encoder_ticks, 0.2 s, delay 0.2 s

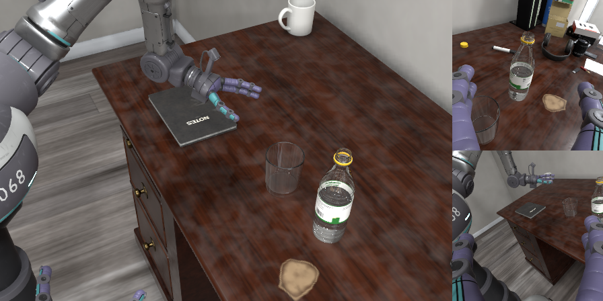R joints 139 51 21 106 30 -68 -18, 296 -118 361, -15 98 -12, 97 12 -23, 83, tips 0 -50 96, 8 49 97, -8 49 97. L joints 143 39 -43 125 -65 78 99, 318 360 252, 96 -15 -24, -13 -99 9, 82, tips 0 47 97, 8 -47 98, -8 -47 98. Torso joints 362. Camera 518 -360 829, -23 70 -68, 95 31 0
3635,2626,2282,3259,2384,1277,1846,83,0,-50,96,8,49,97,-8,49,97,3672,2492,1555,3475,1307,2932,3175,82,0,47,97,8,-47,98,-8,-47,98,362

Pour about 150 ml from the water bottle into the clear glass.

3634,2627,2282,3259,2384,1277,1846,83,0,-50,96,8,49,97,-8,49,97,3474,2482,1897,3398,1652,2846,2988,83,0,48,96,8,-48,97,-8,-48,97,362
